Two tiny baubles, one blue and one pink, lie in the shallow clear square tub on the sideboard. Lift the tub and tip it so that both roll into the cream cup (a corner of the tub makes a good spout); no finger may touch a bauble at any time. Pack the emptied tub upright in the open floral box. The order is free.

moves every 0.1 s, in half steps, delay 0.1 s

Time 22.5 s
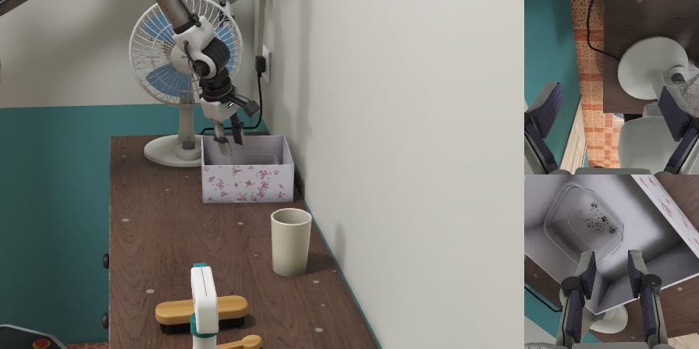C521 R482654702521594527439535429034e419543679 L475619800500600500516500401096e401540788

R498422501
R500450500
R500476500
hold
hold
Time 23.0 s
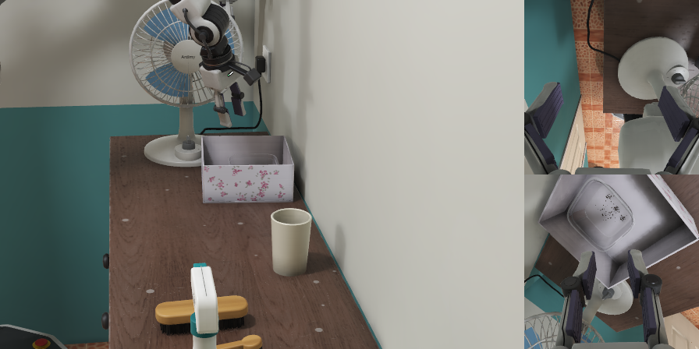C521 R483643702521594527439534428034e414537678 L476619800500600500516500401096e401540788

hold
hold
hold
hold
hold
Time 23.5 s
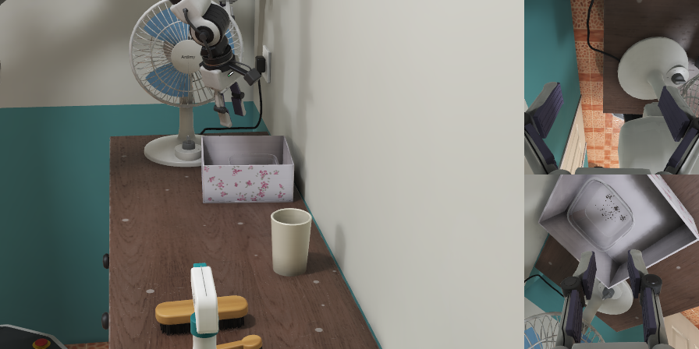C521 R483643702521594527439534428034e414537678 L476619800500600500515500401096e401540788

hold
hold
hold
hold
hold
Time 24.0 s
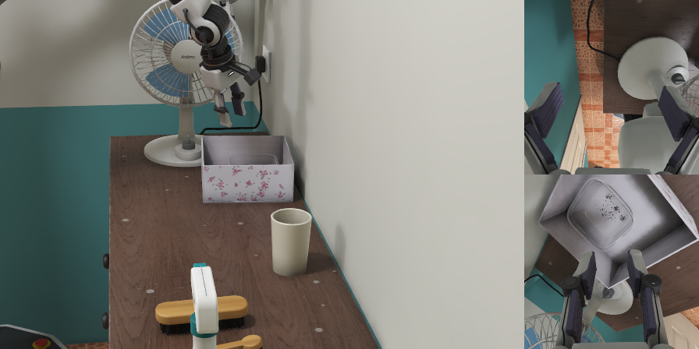C521 R483643702521594527439534428034e414537678 L476619800500600500515500401096e401540788

done
